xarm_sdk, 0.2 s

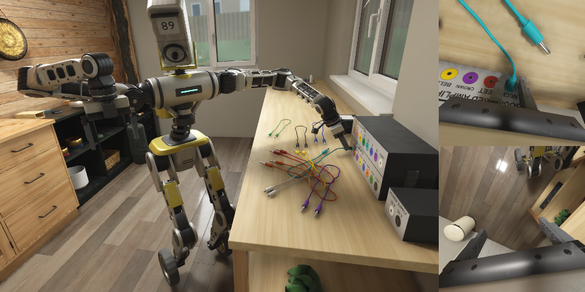R 314 -344 260, 0 0 -100, 0 100 0, 110. L 472 560 43, 36 35 -86, -70 72 0, 28. Base. Camera 1064 -433 507, -80 47 -38, 53 85 -6
right.set_servo_cartesian([314.1, -343.8, 260.0, -180.0, 0.0, 179.9])
right.set_gripper_position(850)
left.set_servo_cartesian([471.8, 560.2, 43.2, -179.9, 30.2, -135.8])
left.set_gripper_position(213)
base.move(0.0, 0.0, 0.0)

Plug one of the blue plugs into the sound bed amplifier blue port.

right.set_servo_cartesian([314.1, -343.7, 260.0, -180.0, 0.0, 179.9])
left.set_servo_cartesian([470.1, 558.4, 47.7, -179.9, 30.2, -135.8])
base.move(0.0, 0.1, 0.0)
